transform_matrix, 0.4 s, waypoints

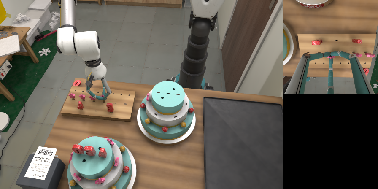R 545 -376 884, 6 1 -100, -38 -92 -3, 5, tips 0 -8 198, 6 2 198, -10 6 199. Base. Camera 1036 -24 1638, -58 -19 -79, -27 96 -4
matrix: 0.923 -0.381 0.059 0.545 -0.382 -0.924 0.007 -0.376 0.051 -0.029 -0.998 0.884; gripper: 0.005; thumb: 0.000 -0.008 0.198; index: 0.006 0.002 0.198; middle: -0.010 0.006 0.199
base: 0.000 0.000 0.000

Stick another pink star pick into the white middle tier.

matrix: 0.905 -0.417 0.086 0.529 -0.418 -0.908 0.000 -0.357 0.078 -0.036 -0.996 0.953; gripper: 0.000; thumb: 0.000 -0.004 0.196; index: 0.000 0.001 0.196; middle: 0.000 0.000 0.195
